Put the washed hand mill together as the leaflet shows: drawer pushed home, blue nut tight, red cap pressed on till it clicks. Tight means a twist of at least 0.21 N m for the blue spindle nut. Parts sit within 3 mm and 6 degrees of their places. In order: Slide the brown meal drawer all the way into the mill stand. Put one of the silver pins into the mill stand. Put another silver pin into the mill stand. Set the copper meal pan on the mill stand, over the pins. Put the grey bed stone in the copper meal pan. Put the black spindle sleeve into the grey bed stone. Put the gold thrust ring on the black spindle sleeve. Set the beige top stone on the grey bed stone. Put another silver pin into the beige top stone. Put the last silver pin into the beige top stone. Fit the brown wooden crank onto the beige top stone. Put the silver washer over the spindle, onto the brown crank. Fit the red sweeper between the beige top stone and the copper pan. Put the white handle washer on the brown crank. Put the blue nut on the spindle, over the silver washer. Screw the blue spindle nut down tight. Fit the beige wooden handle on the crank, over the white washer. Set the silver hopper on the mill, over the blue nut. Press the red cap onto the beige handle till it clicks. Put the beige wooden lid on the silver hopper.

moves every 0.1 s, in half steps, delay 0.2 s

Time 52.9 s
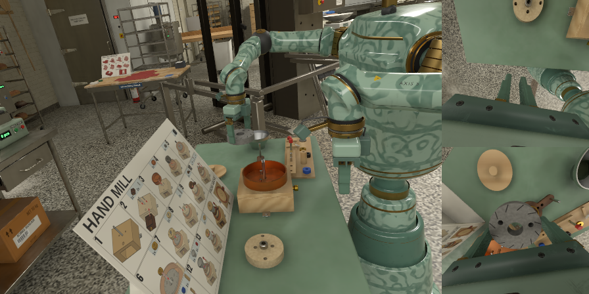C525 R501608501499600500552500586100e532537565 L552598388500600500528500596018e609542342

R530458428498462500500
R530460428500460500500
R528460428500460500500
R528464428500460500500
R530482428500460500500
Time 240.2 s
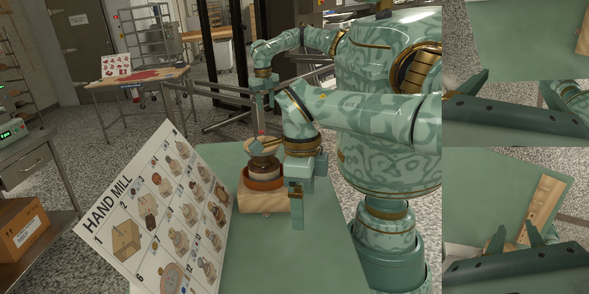C525 R529599541500600500594500535042e580541593 L528599375500600500540500592108e577541321

done
